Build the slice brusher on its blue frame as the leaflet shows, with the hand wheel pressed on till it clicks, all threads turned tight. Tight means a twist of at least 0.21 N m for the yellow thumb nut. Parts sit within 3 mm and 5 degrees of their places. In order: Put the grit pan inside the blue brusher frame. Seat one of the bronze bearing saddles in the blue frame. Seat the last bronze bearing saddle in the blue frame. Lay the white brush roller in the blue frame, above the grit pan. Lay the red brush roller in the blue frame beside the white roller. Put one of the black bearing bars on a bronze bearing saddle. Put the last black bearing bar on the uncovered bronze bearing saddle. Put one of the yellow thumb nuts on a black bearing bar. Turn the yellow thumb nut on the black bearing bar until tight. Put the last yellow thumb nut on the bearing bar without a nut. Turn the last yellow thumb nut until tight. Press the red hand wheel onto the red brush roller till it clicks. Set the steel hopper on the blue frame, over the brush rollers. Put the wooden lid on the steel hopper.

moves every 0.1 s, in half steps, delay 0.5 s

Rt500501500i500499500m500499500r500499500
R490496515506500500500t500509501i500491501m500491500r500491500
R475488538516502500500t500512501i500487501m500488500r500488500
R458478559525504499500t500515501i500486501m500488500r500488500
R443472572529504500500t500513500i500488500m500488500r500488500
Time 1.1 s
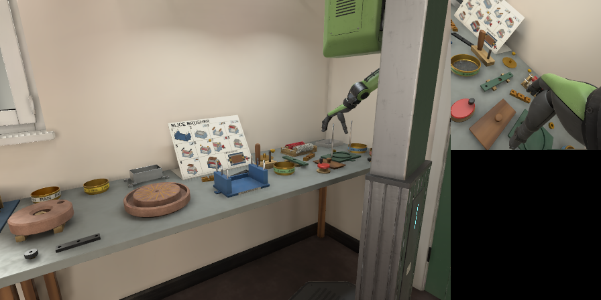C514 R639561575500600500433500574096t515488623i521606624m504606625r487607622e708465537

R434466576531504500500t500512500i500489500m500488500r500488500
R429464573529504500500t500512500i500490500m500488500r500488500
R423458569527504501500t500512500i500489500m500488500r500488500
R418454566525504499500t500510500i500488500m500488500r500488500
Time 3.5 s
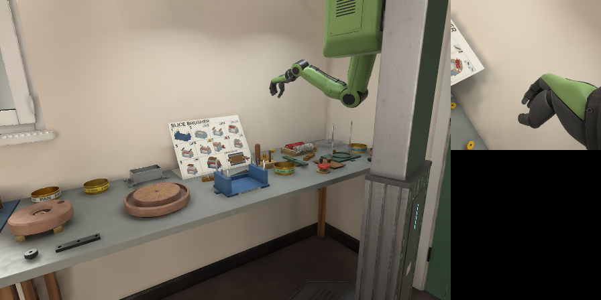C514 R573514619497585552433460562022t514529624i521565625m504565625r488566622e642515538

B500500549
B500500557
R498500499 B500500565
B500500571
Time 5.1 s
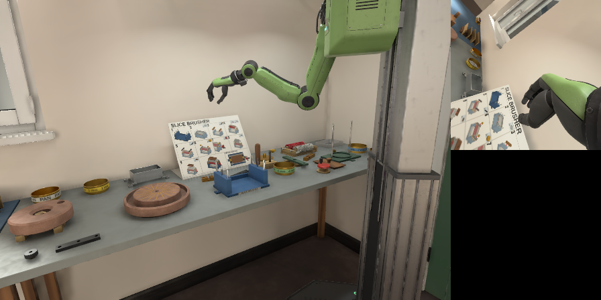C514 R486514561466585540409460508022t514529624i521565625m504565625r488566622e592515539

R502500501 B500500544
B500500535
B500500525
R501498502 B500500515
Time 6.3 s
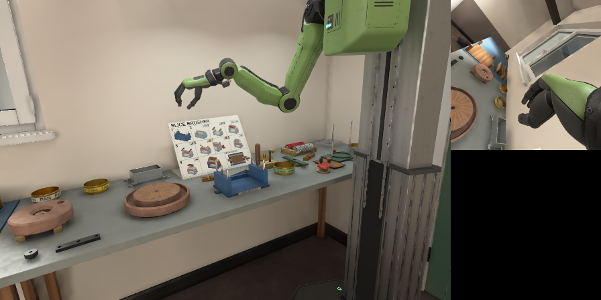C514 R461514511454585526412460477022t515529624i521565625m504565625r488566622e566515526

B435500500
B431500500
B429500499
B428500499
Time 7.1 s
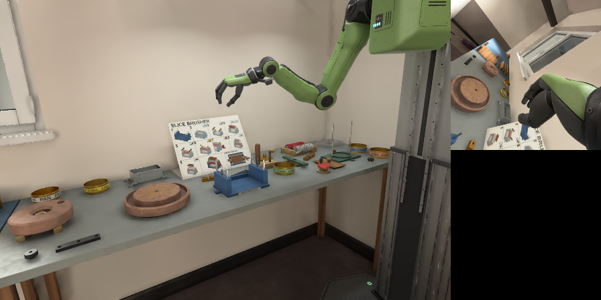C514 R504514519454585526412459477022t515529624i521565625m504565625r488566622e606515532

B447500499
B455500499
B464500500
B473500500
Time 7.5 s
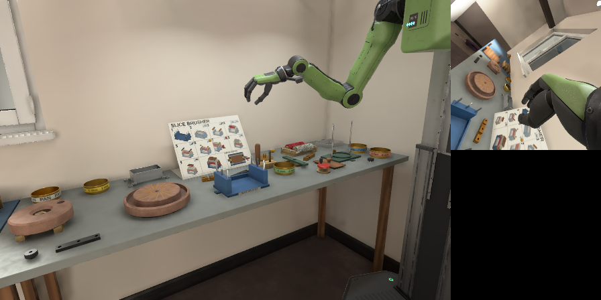C514 R537514524454585526412459477022t515529624i521565625m504565625r488566622e642515538

B483500500
B493500499
B499500492
B501500479
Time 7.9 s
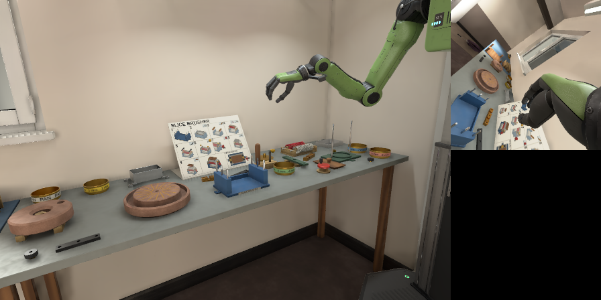C514 R555514527454585526412459477022t515529624i521565625m504565625r488566622e658515541

B501500464
R503498503 B500500451
B500500440
R503498503 B500500431
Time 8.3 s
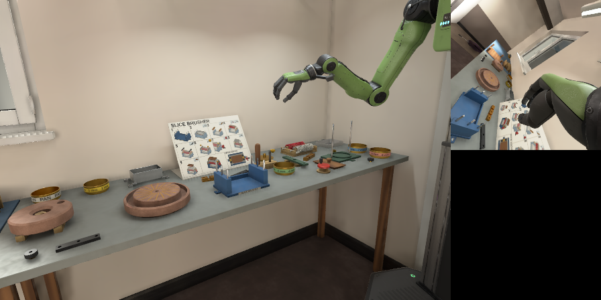C514 R561514528454585526412459477022t515529624i521565625m504565625r488566622e666515542

B500500425
B500500422
R502500499 B500500422
B500500425
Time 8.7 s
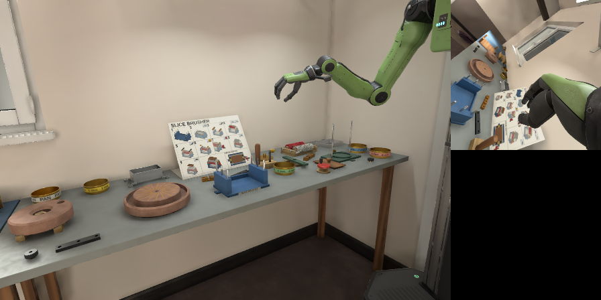C514 R567514545457585532410459487022t515529624i521565625m504565625r488566622e672515546

B500500430
R500500500500500500500 B500500438
B500500449
R498500499 B500500461
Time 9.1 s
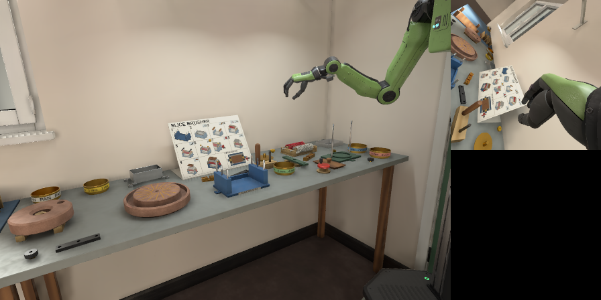C514 R585514575465585540409459507022t515529624i521565625m504565625r488566622e687515554

R498498499 B500500476
R498498499 B501500489
R496500499 B507500490
R496500499 B518500477
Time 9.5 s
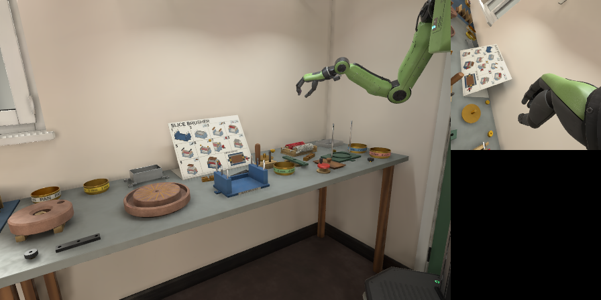C514 R607514599473585546412459525022t515529624i521565625m504565625r488566622e703515558

R496502501 B532499459
R495504505 B544498443
R496506507 B552497434
R498504507 B555497430
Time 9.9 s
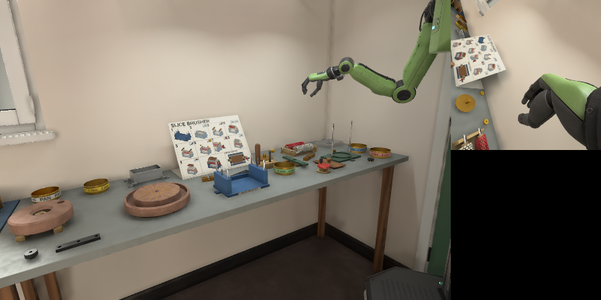C514 R614514606476585548414459530022t515529624i521565625m504565625r488566622e709515559

B554497430
B550497435
B543498444
B532498460
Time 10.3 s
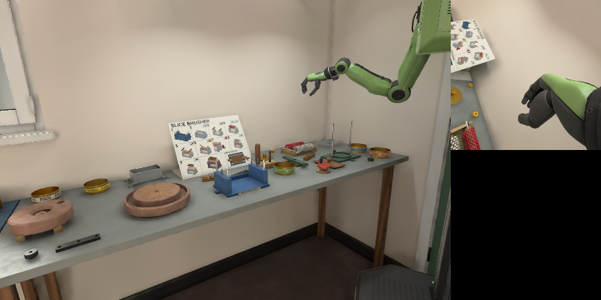C514 R618514623483585550418459541022t515529624i521565625m504565625r488566622e708515564

R501498498 B518499477
R500496494
R502494491
hold
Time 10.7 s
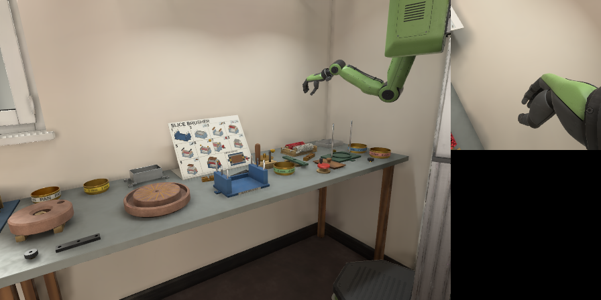C514 R631514653494585552429459557022t515529624i521565625m504565625r488566622e706515577

hold
hold
hold
hold
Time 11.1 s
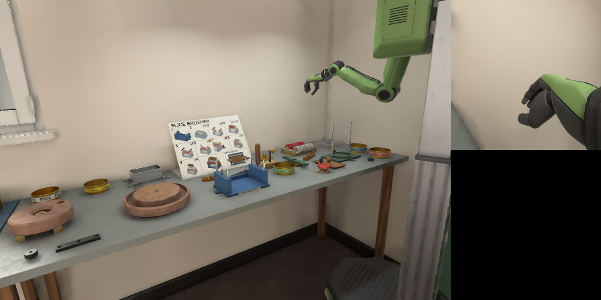C514 R634515659496585552431460560022t515529624i521565625m504565625r488566622e706515579

hold
R514522505498504501500
R527548515494508502500
R541570522490510501500
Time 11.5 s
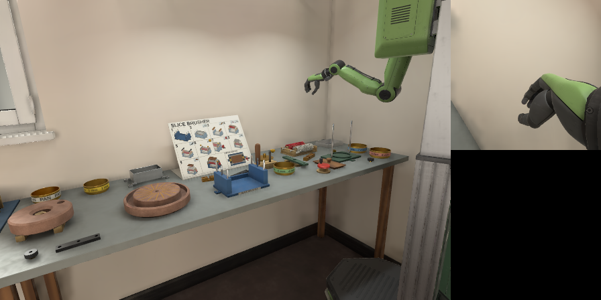C514 R634514658496585553431459560022t515529624i521565625m504565625r488566622e705515579

R550576524490512503500
R560582521490512503500
R563580518490514503500
R567576517490514503500
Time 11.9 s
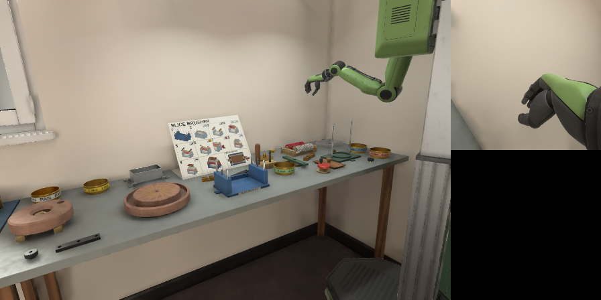C514 R635517658496586552432460561022t515529624i521565625m504565625r488566622e706515579

R569574517490514503500
R573574515490512501500
R575572515492512500500
R578568512492512502500
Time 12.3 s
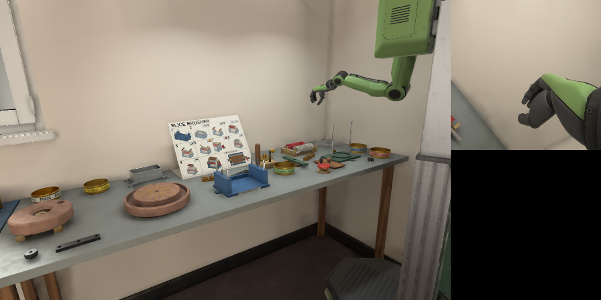C514 R646533663499589546438463569022t515529624i521565625m504565625r488566622e716514578

R578564512492512502500
R580564511492512502500
R580566511494510500500
R575570511494508500500
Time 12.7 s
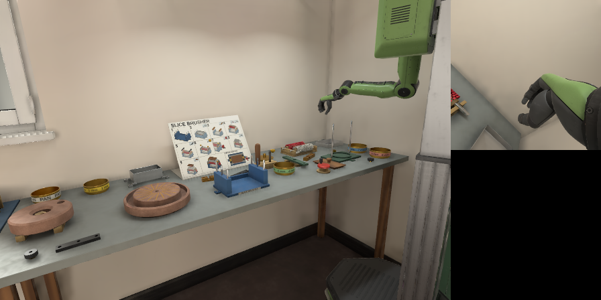C514 R661549666501592539445468577022t515529624i521565625m504565625r488566622e726511577

R565574509494508500500
R541578505
R515574502498500499500
R500560500
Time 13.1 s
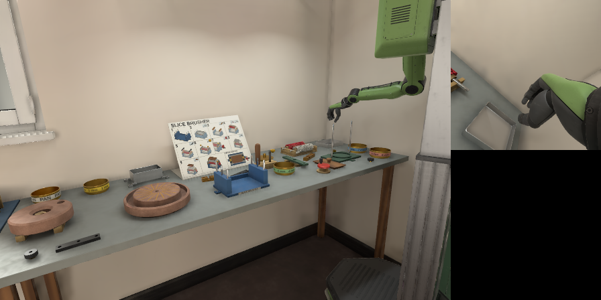C514 R677563667503594534453471583022t515529624i521565625m504565625r488566622e734508577

R493542498499498498500
R495524497
R499510498
R500502500500500500500
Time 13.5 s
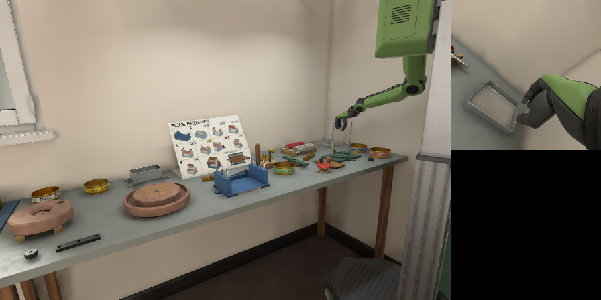C514 R689579669504595530456474586022t515529624i521565625m504565625r488566622e734508577

hold
hold
hold
hold
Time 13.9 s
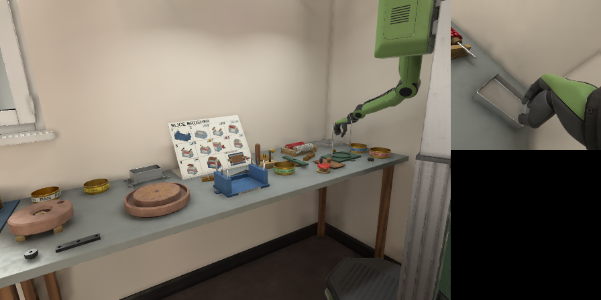C514 R688587668505595530455475586022t515529624i521565625m504565625r488566622e728511577

R503520503
R505542505
R503552503
R501546502
R500538500
R501528498
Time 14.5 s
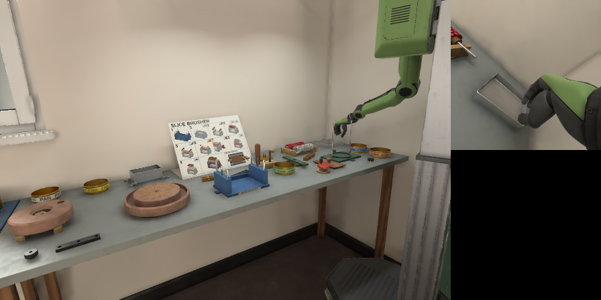C514 R688587668505595530455476586022t515529624i521565625m504565625r488566622e727511577

hold
R499504498
hold
R500500500
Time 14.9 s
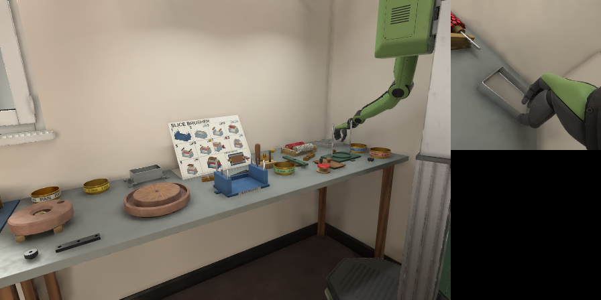C514 R689596669505595530455476586022t515529624i521565625m504565625r488566622e720513580

Rt500505500i500497500m500497500r500495500
Ri500496500m500496500
Rt500505500m500496500r500494500
Rt500504500i500496500m500496500r500494500
Rt500504500i500496500m500496500r500494500
Rt500504500i500496500m500496500r500494500
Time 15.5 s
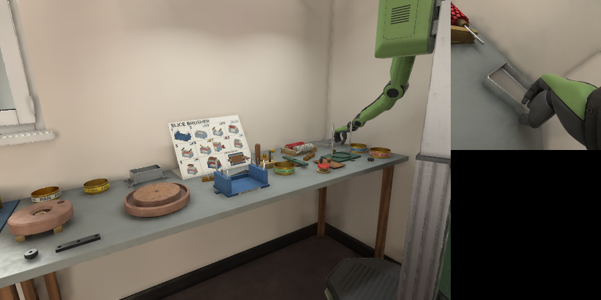C514 R689600669505595530455476586022t515529624i521565625m504565625r488566622e716513581

Rt500504500i500496500m500495500r500499500
Rt500504500i500496500m500495500
Rt500504500i500496500m500495500
Rt500501500i500495500m500501500
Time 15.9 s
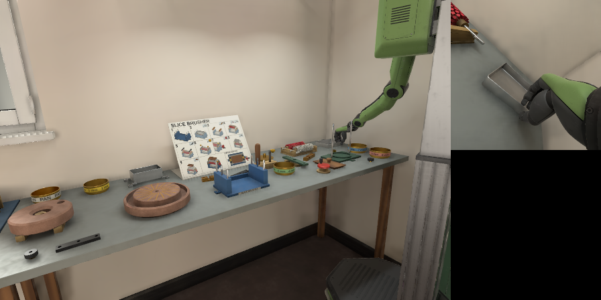C514 R689600669505595530455476586012t515534624i521561625m504561625r488559622e716513581

Rt500502499i500499500m500499499r500499499
Rt502518493i499491496m500494497r500497499
Rt505534483i498482491m501488495r501495498
Rt507542474i498476487m501485493r501494498
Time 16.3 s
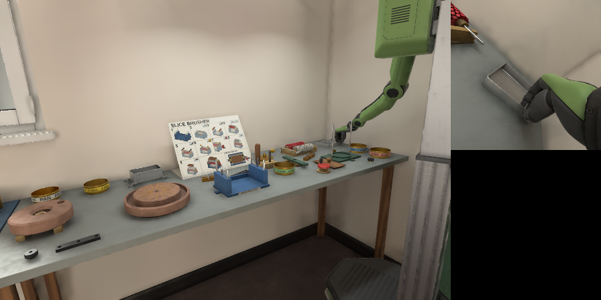C514 R689600669505595530455476586002t515539624i521556625m504556625r487555622e716513581

Rm501486492
Rm501486492
Ri497475486
hold
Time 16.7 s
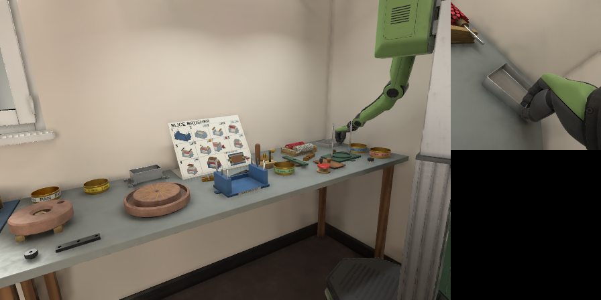C514 R689600669505595529455476586000t515541624i521554625m504555625r487554621e716513581

hold
hold
hold
R498500499
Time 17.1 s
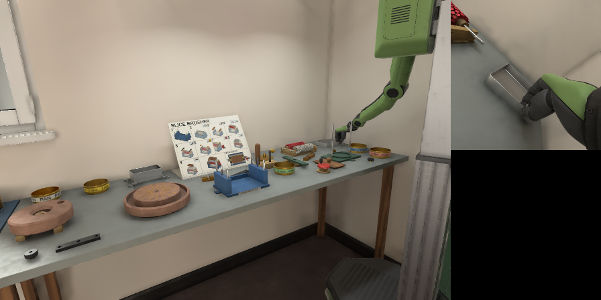C514 R689600669505595530454476586000t515543623i522554625m503554625r488551620e716513581

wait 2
R499500498
hold
R499496498t506539475m501486492r500499500
R500482500
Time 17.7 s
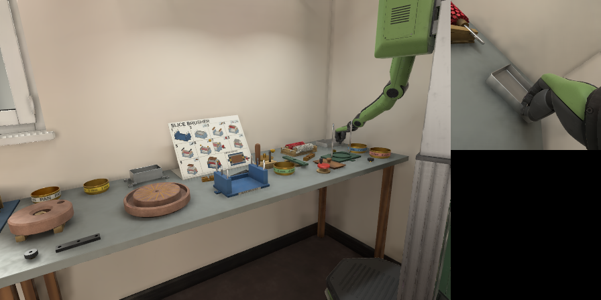C514 R689600669505595530454476586000t515543623i521554625m504554625r488551620e716513581

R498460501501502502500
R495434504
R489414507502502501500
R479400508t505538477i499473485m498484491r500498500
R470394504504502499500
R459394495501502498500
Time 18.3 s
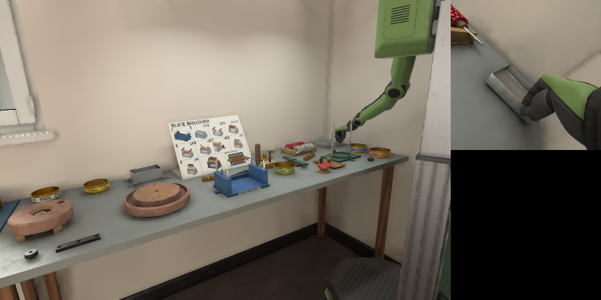C514 R688596669505596529455476586000t515543623i521555625m506554625r488551620e720513580

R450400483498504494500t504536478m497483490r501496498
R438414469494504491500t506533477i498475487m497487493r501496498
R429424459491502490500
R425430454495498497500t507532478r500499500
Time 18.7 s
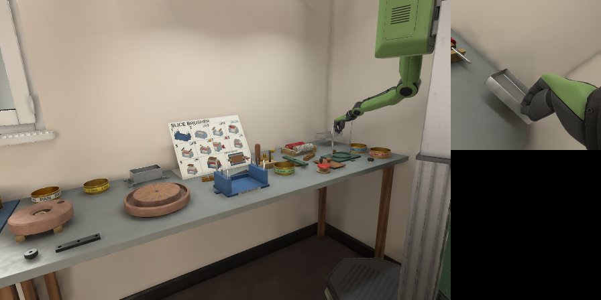C514 R686580670505595530456475586000t516545623i520556626m508555626r488551621e728510578

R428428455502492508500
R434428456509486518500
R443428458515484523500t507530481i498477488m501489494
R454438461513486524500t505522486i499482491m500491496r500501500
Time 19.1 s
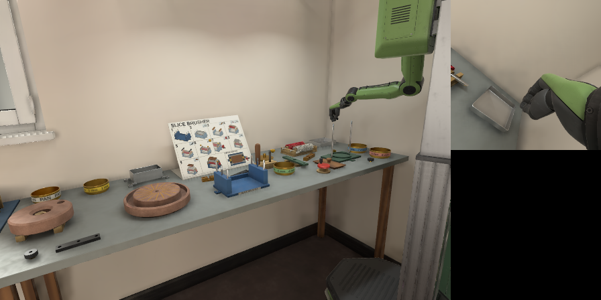C514 R675560666510595528457479588000t514551621i521553625m504552624r489546619e732509578

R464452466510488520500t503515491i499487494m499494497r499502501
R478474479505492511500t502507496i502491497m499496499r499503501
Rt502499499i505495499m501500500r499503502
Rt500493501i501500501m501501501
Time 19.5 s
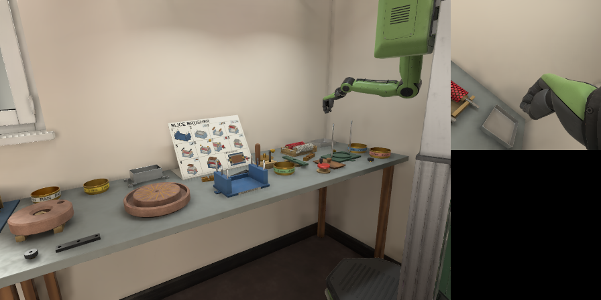C514 R659543656499595533452471583000t514551621i521554625m505552624r489546619e730511575

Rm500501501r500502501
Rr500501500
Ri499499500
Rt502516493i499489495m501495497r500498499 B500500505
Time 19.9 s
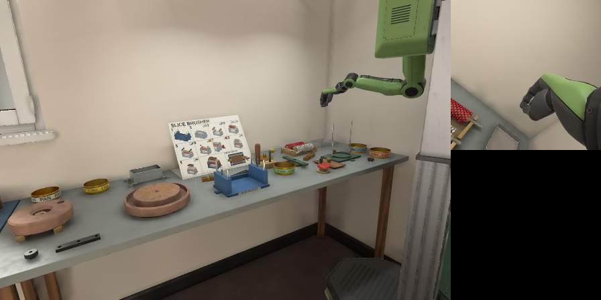C514 R654536652489592537451463579000t514549620i522554625m503551625r488548620e731511573

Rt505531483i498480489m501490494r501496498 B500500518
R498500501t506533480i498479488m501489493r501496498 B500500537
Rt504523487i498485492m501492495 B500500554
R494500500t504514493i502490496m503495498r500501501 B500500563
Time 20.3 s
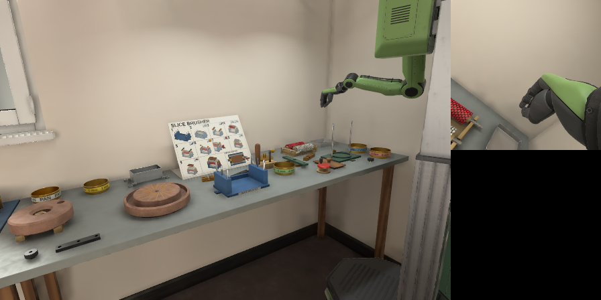C514 R654536652489592537451463579000t514543621i522555626m503552626r488550621e731511573

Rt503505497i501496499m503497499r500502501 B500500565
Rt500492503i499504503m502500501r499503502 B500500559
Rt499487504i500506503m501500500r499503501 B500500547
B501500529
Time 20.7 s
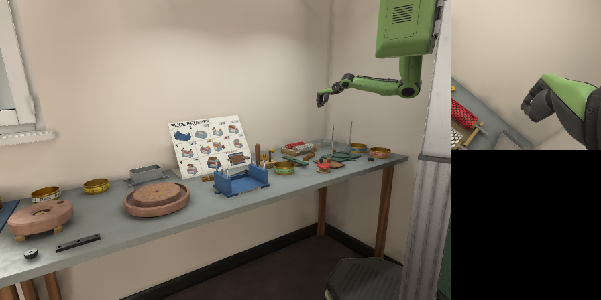C514 R644536650486592536446463575000t512550619i519551624m501551624r488547619e728511575

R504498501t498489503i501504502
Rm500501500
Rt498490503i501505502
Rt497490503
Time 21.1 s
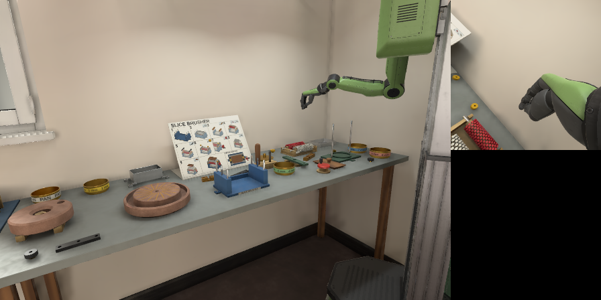C514 R615536640480592532432463563000t514553617i523550625m504551625r488549621e711512583

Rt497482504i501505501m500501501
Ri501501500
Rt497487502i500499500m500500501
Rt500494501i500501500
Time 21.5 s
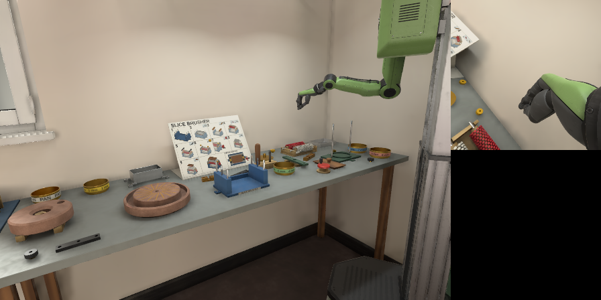C514 R613536639479592532431463562000t514551617i523551626m504550624r487551621e710511584

Rt501497501i499501500
R500500500t502499502i499499500
Rt502497501i499498499m500499499
Rt502508498i498492497m500496498
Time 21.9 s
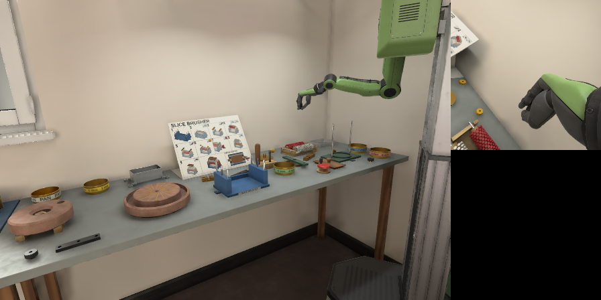C514 R613536639479592532431463562001t512535621i524552626m504551625r487551621e710511584

R511518509498502501500t502507499i499496499m500500499r500503501
R525540524496506499500t501501501i500507501m500508501r500509501
R542560538493510498500t500493502i500516501m500515501r501509500
R552568546491512498500t500492502i500516501m500514501r500509499
R561572548491514498500t500495502i499513500r500508500
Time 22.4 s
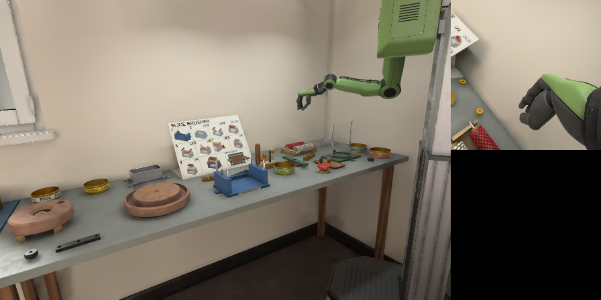C514 R613536639479592532431463562006t513531622i523552626m504551625r487551621e710511584

R567570548491514498500i499505499
R571566549494512500500
R577562547494512500500
R581556546494514500500
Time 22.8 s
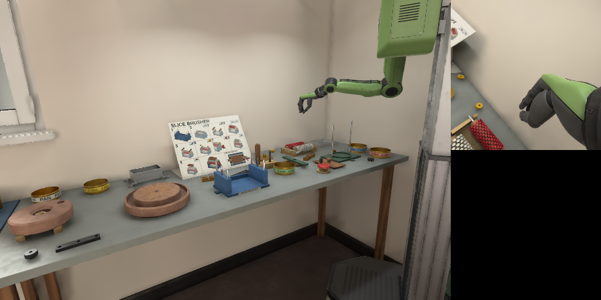C514 R618543643481593530433465566007t515533623i522555627m504557625r488558622e713510585

R583552546494514500500
R585548545494514500500
R587546545496514499500
R588544542496512499500
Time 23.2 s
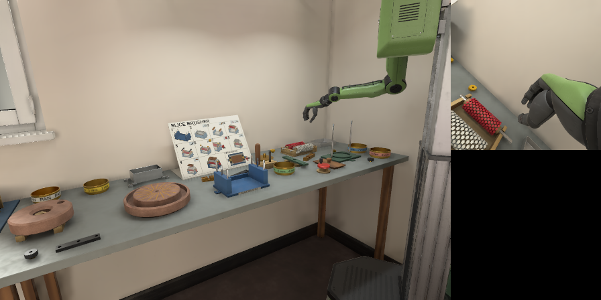C514 R632558652484595526439470574022t515528624i521565626m504565626r488565622e719506588

R590542542496512499500
R580542536498512499500
R564546530498510501500
R534546518
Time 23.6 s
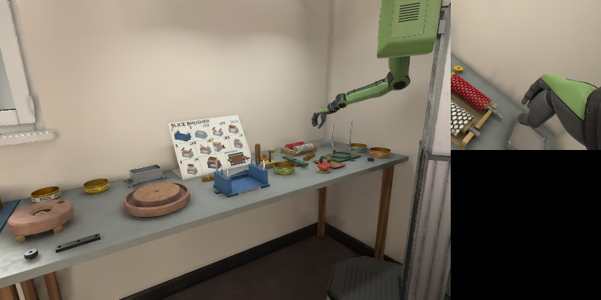C514 R649569662486596523447473580022t515528625i521565625m504565626r488566622e724501591

R505542505
R493528498
R496512499
hold
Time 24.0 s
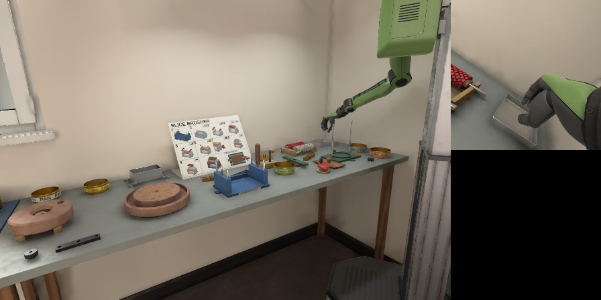C514 R668579670488597521454476586022t515528625i521565625m504565626r488566622e726498593

R500500500
hold
hold
hold
